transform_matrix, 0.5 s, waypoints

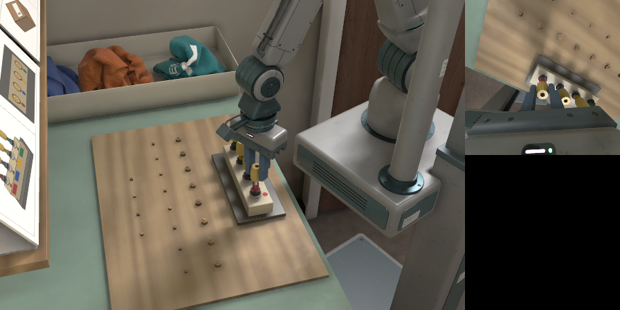R 122 364 124, 0 -1 -100, 98 21 0, 24. Base. Camera -543 916 867, 63 -46 -63, -59 -81 0
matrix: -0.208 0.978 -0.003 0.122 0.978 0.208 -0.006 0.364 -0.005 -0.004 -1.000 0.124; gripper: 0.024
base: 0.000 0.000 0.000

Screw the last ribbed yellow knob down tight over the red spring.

matrix: -0.206 0.978 -0.003 0.123 0.978 0.206 -0.005 0.365 -0.005 -0.004 -1.000 0.114; gripper: 0.018
